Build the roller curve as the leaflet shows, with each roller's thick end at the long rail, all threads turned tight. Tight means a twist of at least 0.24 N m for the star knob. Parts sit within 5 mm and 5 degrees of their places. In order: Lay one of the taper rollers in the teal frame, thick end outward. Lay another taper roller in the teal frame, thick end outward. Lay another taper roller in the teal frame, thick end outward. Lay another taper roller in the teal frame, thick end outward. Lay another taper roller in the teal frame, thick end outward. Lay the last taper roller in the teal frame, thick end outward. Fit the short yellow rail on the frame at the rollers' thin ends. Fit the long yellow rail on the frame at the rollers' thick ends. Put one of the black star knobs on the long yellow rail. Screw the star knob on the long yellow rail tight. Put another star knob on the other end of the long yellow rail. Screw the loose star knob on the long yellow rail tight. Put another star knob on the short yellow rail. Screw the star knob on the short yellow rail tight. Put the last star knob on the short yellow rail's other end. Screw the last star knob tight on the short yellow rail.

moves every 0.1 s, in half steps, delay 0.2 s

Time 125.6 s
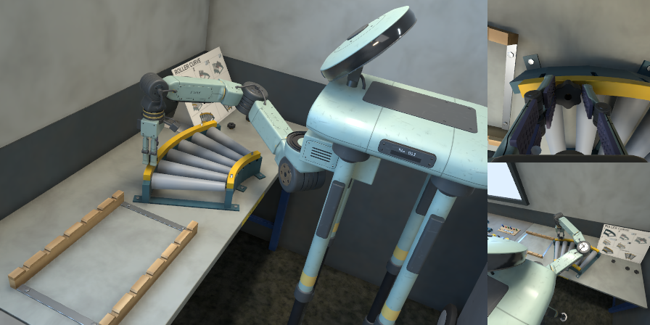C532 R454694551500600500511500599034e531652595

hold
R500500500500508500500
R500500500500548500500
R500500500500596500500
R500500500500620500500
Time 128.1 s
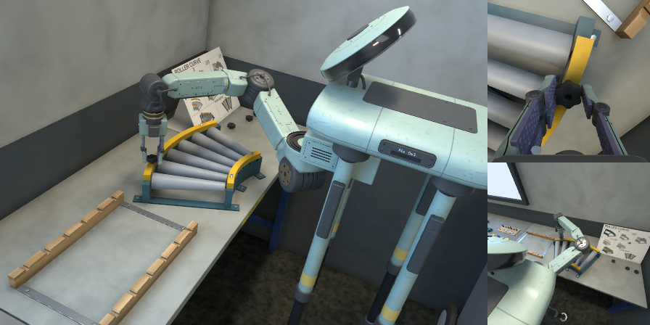C532 R454694550500600500400500497033e534639592

R501500502500622500510
R501500502500578500500
R499498502502532501500
hold
R500500500500500500500
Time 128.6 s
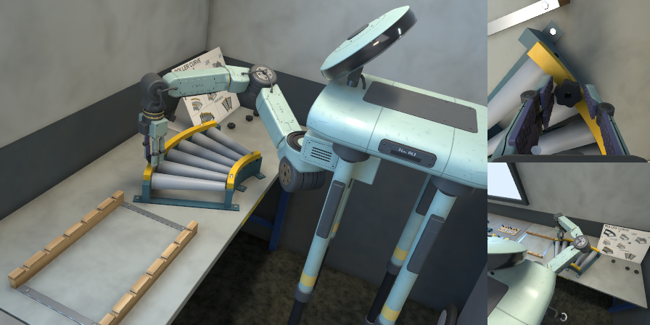C532 R454694551500600500429500570044e536634591

hold
hold
hold
R500500500500452500500
R500500500500406500500
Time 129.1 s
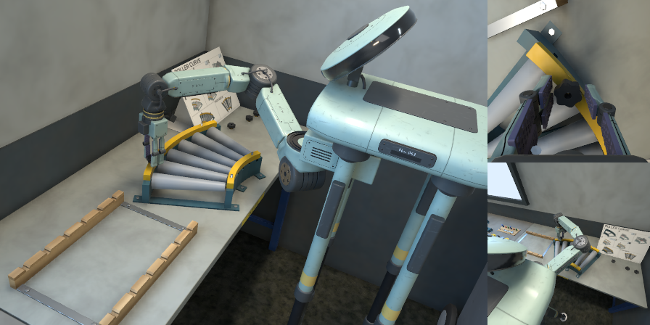C532 R454694551500600500429500570044e536634591

R500500500500384500500
R500500500500382500500e490540512
R500500500500380500500
R498502499500380500500
R498500499500382500500
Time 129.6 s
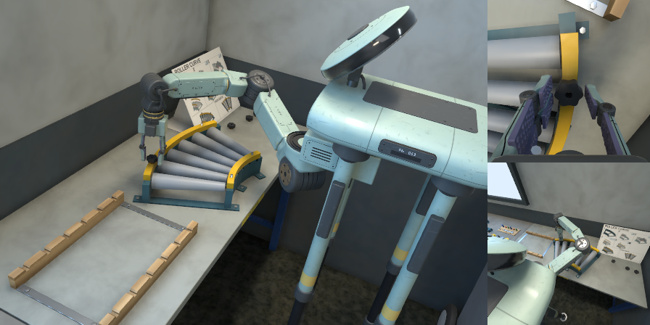C532 R454694551500600500404500473044e534642593

R500500500500380500500
R501500498500380500500
R500500500500382500500
R500500500500382500500e499506502
R500500500500380500500
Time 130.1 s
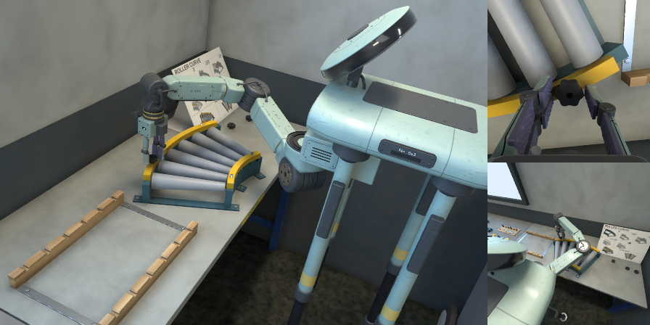C532 R454694551500600500466500406044e532649595

R502500501500382500500
R500502500500380500500e502500501
R500502500500380500500e504488499
R500498500500380500500
R500500500500378500500e500500500
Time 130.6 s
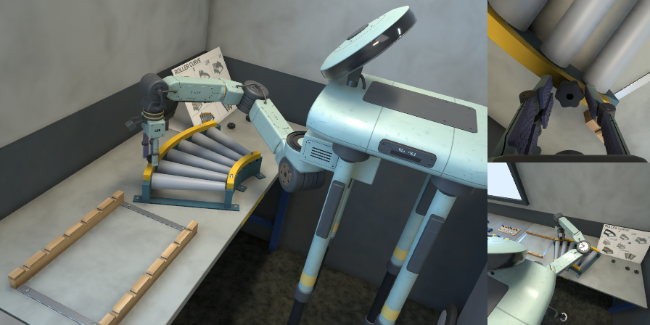C532 R454694551500600500572500430044e532649595

R500500500500380500500e502492499
R500500500500382500500
R500498500500380500500e498508501
R500502500500378500500e502498501
R500500500500380500500
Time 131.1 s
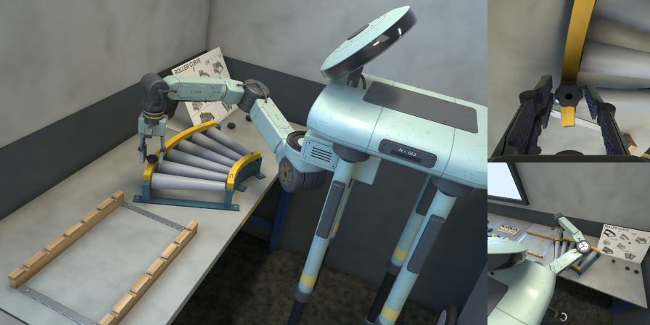C532 R454694551500600500596500529044e531650595

R500500500500382500500e496504499
R498500499500380500500e502492499
R500500500500380500500
R502498501500388500480
R500500500500426500500
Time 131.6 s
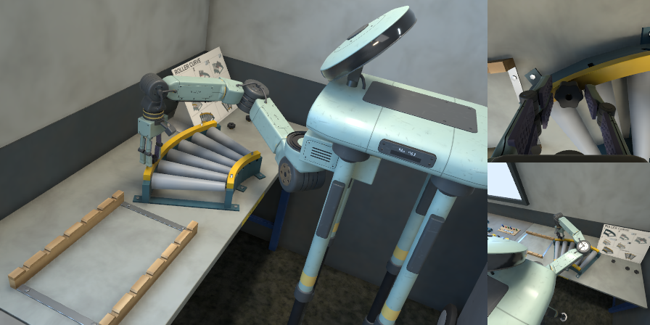C532 R454694551500600500524500597044e532649595

R500502500500468500500
R500500500
hold
hold
R500500500500510500500
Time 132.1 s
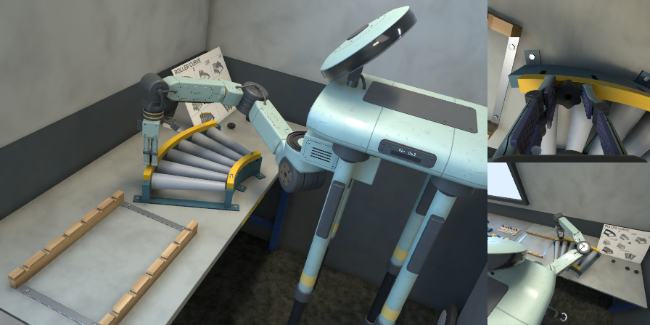C532 R454694551500600500501500600034e531652595

R500500500500550500500
R500500500500596500500
R500500500500622500500e510464494
R500500500500628500500
R500500500500628500500
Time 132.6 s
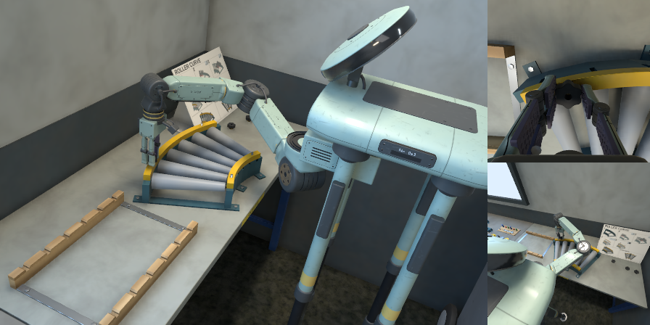C532 R454694551500600500562500578033e532648595

R500500500500628500500
R500500500500628500500
R498500499500628500500e504482495
R498500499500628500500e501494498
R498500499500626500500e501494498
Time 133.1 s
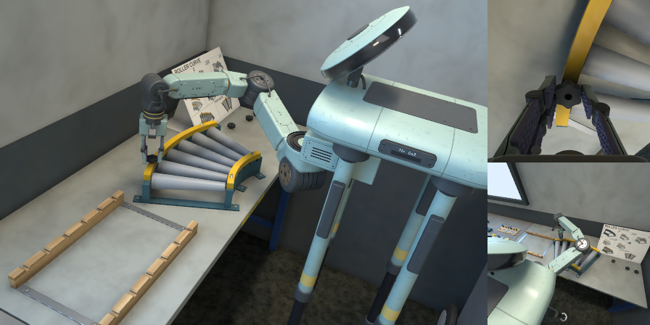C532 R455694551500600500597500477033e534640593

R498500501500628500500e498502499
R498500501500628500500
R498500501500628500500e498506501
R498500501500628500500
R498500501500628500500e497510503
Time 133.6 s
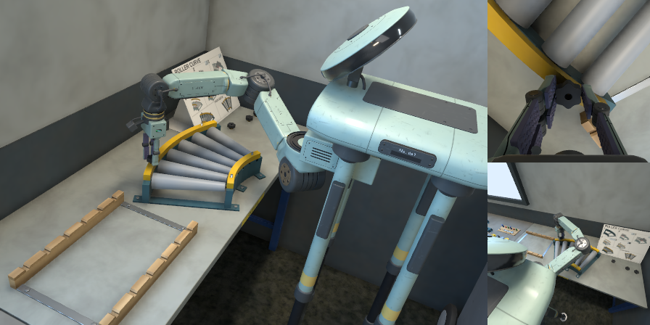C532 R455695551500600500534500406033e534639592

R498500501500630500500e499504502
R497500503500628500500e499506502
R497500503500626500500e499504502
R497500503500630500500
R499500504500628500500e502500501
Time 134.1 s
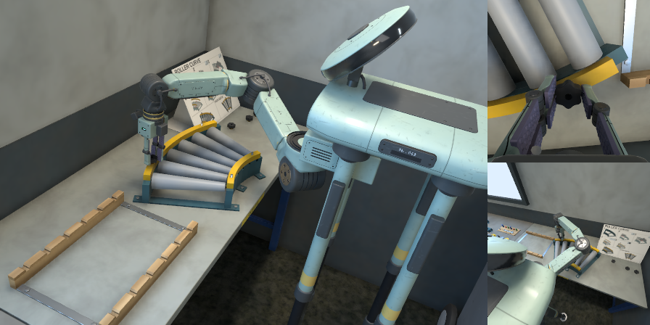C532 R455695550500600500423500437033e534640593

R499500504502630501500e502500501
R499500504502626501500e499506502
R499500502502630501500e500500500
R499500502500618500510
R501500502500578500500
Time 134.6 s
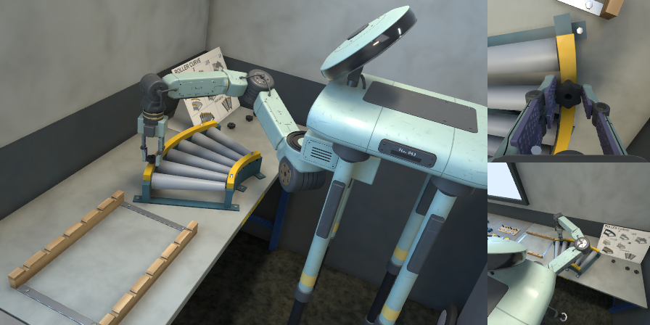C532 R454695550500600500406500533033e534640593

hold
R500500500
hold
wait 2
R500500500500452500500
R500500500500402500500
